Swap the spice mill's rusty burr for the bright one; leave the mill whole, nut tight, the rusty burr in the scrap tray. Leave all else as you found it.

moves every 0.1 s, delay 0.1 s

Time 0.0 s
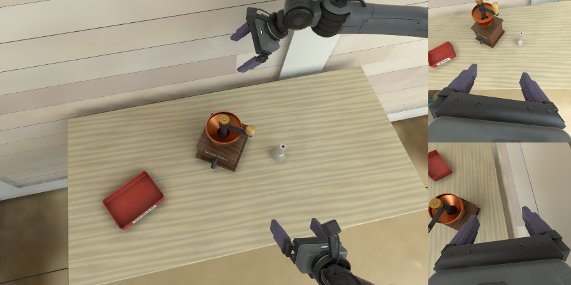C566 R518665397437577506482479596094e643622382 L547670274479573565597523506094e610567200

hold
R506501496500500499500
R515502490499499498500
R526504483498498497500
R534505478497498495500
R537506476496498494500e529491495
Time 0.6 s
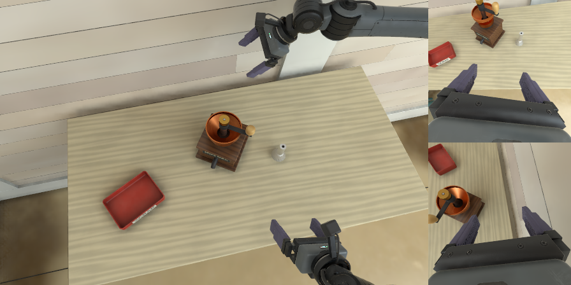C566 R529667390441581502479482596094e652620378 L547670274479573565597523506094e610567200

R538506475496497494500e529491505
R538506476496497494500e529490506
R538506476496497494500e527489507
R533505478496498495500e523490505
R525504484498499496500
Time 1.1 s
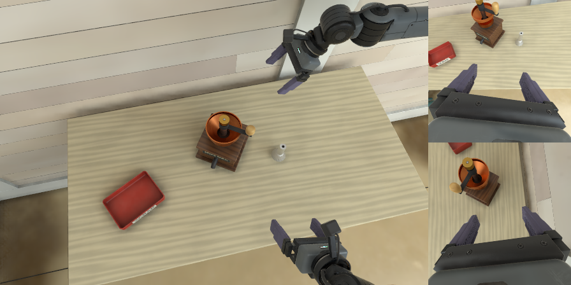C566 R550670377450586493473492596094e667614382 L547670274479573565597523506094e610567200

R515502490499499498500
R507501495499499499500
R503501498
hold
hold
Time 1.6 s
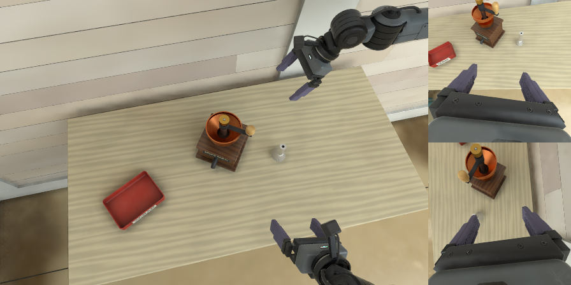C566 R554671374452587492472494596094e670612381 L547670274479573565597523506094e610567200

hold
Re499500506
Re498501515
hold
hold
hold
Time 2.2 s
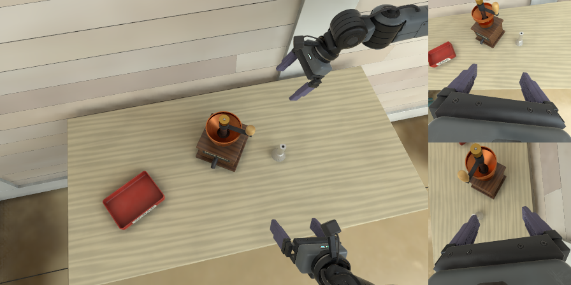C566 R554671374452587492472494596094e670613385 L547670274479573566597523506094e610567200

B500500499
B500501494
B499503486
B498505477
B498506469
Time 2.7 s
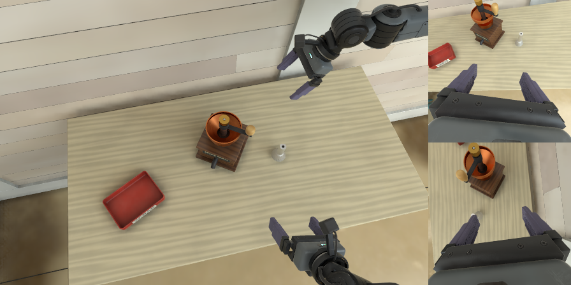C566 R556671376452587493475494597094e673613383 L546670276481573566597523503094e605567200

B498507462
B498509455
B497510448
B497511442
B497512437
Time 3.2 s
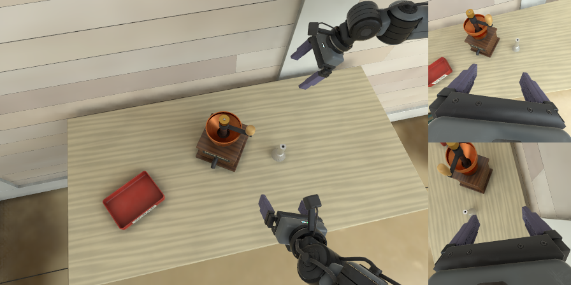C566 R567671387451587501492494599094e685613373 L541670290492573568596523486094e585567206

B497514431
B496514427
B496515425
B496515423
B496515420
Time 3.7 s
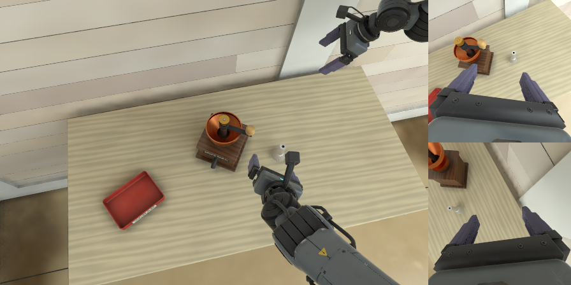C566 R590671401454587515520494598094e699613354 L538670315512572568589523460094e556567222

B496516420
B496516420
B496515421
B497515423
B497515426
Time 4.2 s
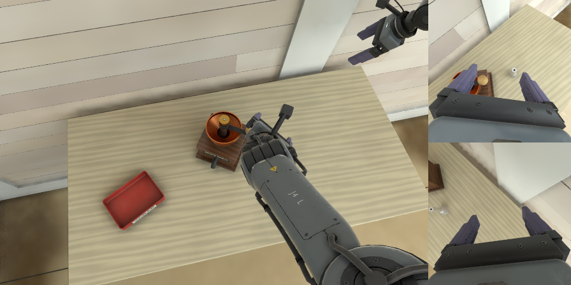C566 R618671408460587528549494587094e708613330 L542670342532572561572523435094e531567248

B496514430
R500500500 B496512434
B497511439
B497511445
B497510451
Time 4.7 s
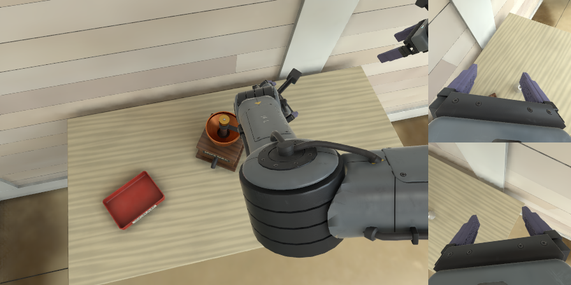C566 R642670407469587537569494572094e709613309 L552670363547572551553523418094e518567274

B498508458
B499507465
B499505473
B499504481
B499502489
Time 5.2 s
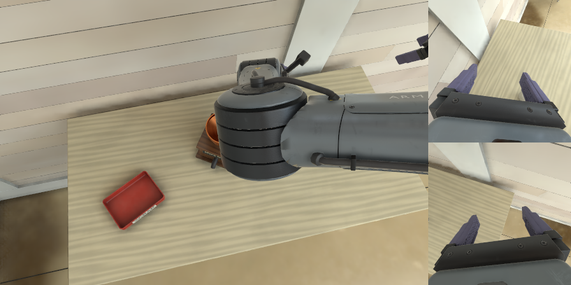C566 R654671404474587541579494561094e708613299 L559670373553573544541523412094e513567288

hold
hold
hold
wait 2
R500499500 L500499500
Re501506499 Le498502498
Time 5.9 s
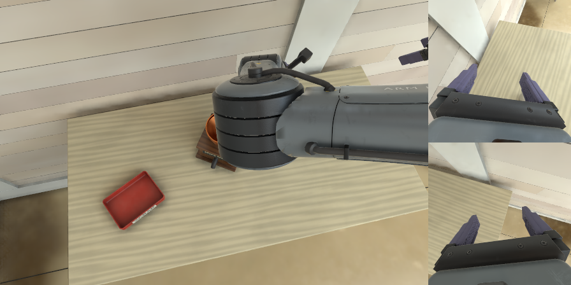C566 R656671403475587542579494560094e708613299 L560670374554573543540523411094e513567288

Re501511499 Le497505496
Re501513499 Le496506495
Re502514500 Le496506495
Re502517501 Le496507495
Re503519501 Le496508494
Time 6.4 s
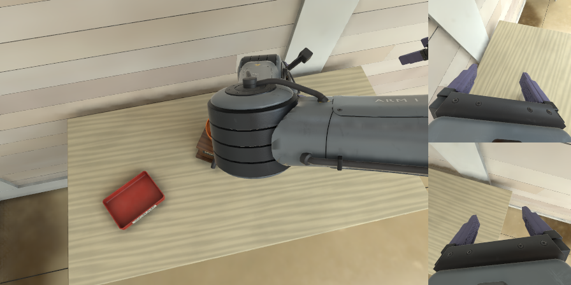C566 R656670403475587542579494560094e709620299 L560670374553573543540523411094e511570286

Re504520502 Le496509494
Re505521504 Le496509494
Re507522505 Le497510494
Re508521507 Le497510494
Re508519507 Le498509495
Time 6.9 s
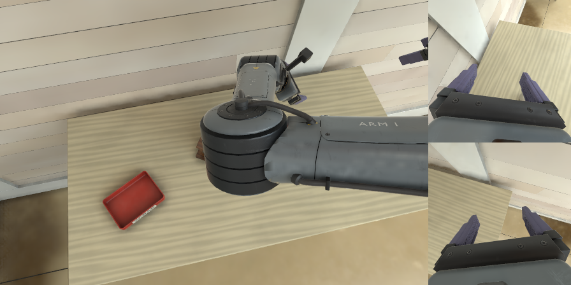C566 R656670403475587542580494560094e712632301 L560670374553573543540523411094e509576282

Re508516507 L500500500e498507496
Re507513507 Le499506497
R500501500e505510505 L500501500e499505498
Re503507503 Le499504499
hold
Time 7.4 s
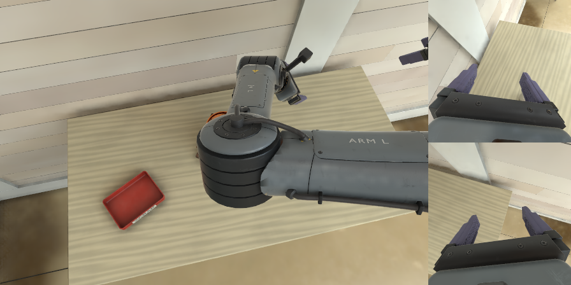C566 R656670403475587542579494560094e715638304 L560670374553573543540523411094e508579281

hold
hold
hold
L487499495497498503460
L474497490493495505460
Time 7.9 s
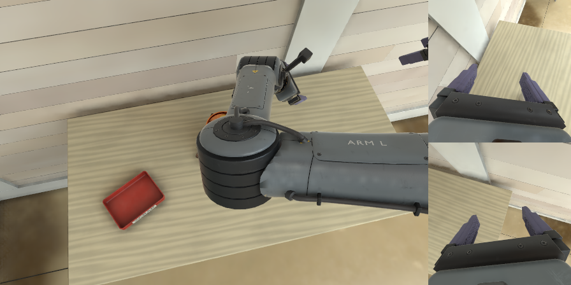C566 R656670403475587542579494560094e715638304 L558670373552574543541522411094e508578280

L465495487490493507460
L463496485488492509500
L463496485487491510500
L464497485487491510460
L464497486487491510473
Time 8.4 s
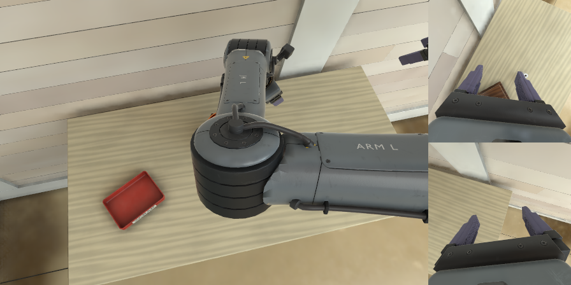C566 R656671403475587542579494560094e715638304 L538668365532589531552511415057e507571277

L465497486487491510500
L465497485487491510500
L465498484487491510500e500489512
L463498484487492510500e502488513
L463500484487492510500e502491516
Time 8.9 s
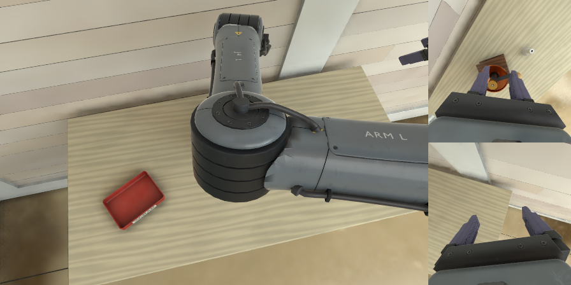C566 R656671403475587542579494560094e715638304 L518666356511599512565502424044e507565282

L469506487489493509500
L478511490492495506500
L489509494495497504500
L495504498
hold
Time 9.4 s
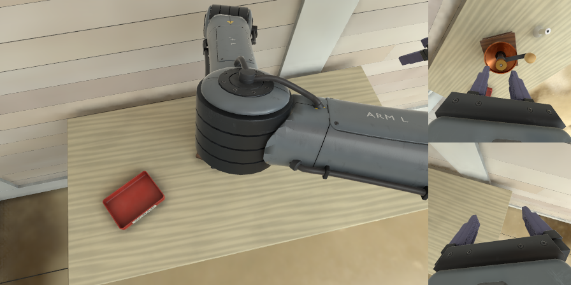C566 R656671403475587542579494560094e715638304 L507669352500600500571500429044e508565287

L500501499500499500500
hold
L500500500
L500502501
L502516499
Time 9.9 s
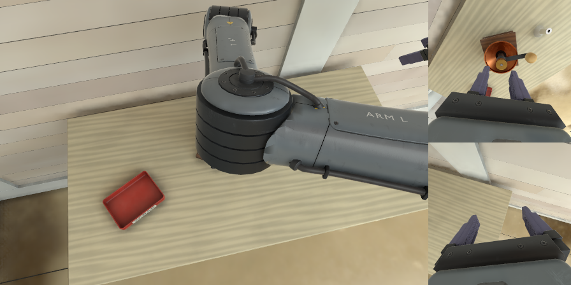C566 R656671403475587542579494560094e715638304 L507670352500600500571500430044e508565287

L504530497
L504535497
L502531499
L500519500
L500508500
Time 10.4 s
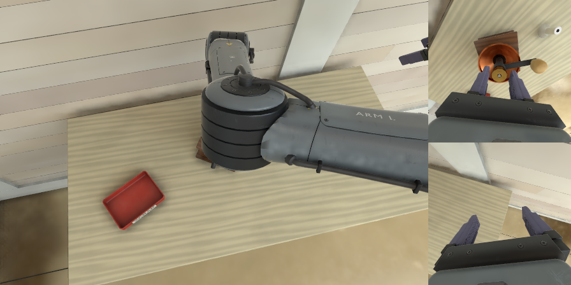C566 R656671403475587542579494560094e715638304 L509685351500600500571499430044e509573291

hold
hold
hold
L500500501500500500460
L500500500500500500460
L500500500500500500460
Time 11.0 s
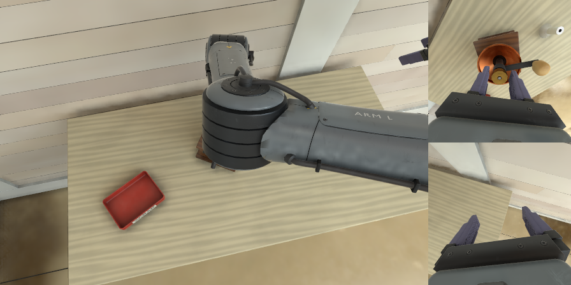C566 R656671403475587542579494560094e715638304 L509686351500600500571500430043e509573291

L500500500500500500460
L500500500500500500471
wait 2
L500502500
L500503500500489500500
L500503500500468500500
